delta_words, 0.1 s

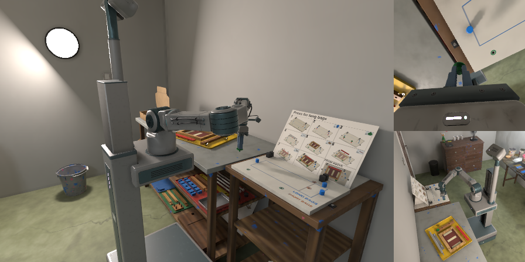R 228 422 1099, 1 100 0, 9 0 -100, 12. Base. Camera 522, 0 29 96, 100 1 0

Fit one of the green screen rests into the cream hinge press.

R right 13 down 3 near 60 tipaway 0 close 11 B500500500
